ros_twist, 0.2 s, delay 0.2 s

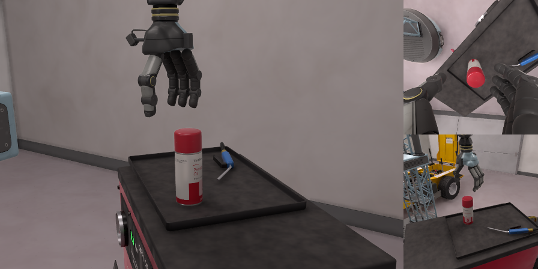R 70 709 241, 0 0 -100, 0 100 0, 104, tips 0 -68 176, 30 59 178, 0 59 178, -30 59 178. Camera 628 -104 411, -49 84 -24, 87 50 -1

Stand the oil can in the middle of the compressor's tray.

twist: {linear: {x: 0.048, y: 0.023, z: -0.063}, angular: {x: 0.00, y: 0.00, z: 0.00}}
gripper: {position: 0.097}
thumb: {thumb_x: 0.000, thumb_y: 0.003, thumb_z: 0.000}
index: {index_x: 0.000, index_y: 0.001, index_z: 0.000}
middle: {middle_x: 0.000, middle_y: 0.001, middle_z: 0.000}
ring: {ring_x: 0.000, ring_y: 0.001, ring_z: 0.000}
